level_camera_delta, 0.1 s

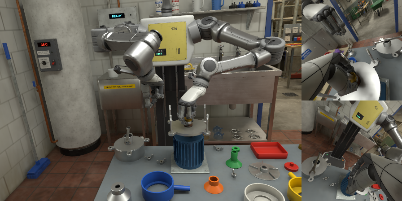R -16 299 807, -1 100 0, 43 0 90, 1, tips 18 39 122, 19 64 123, 7 48 71, -11 45 62. L 128 391 854, 0 100 0, 77 0 64, 22, tips 15 -30 134, 25 -67 135, 7 -69 136, -11 -44 69. Base. Camera 602, -2 32 95, 100 7 0

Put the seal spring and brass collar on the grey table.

R500500500500500500499t498504499i501496498m500500500r500500500 L501499501500500500484t500487497i499508497m499509496r500500497 B500500500
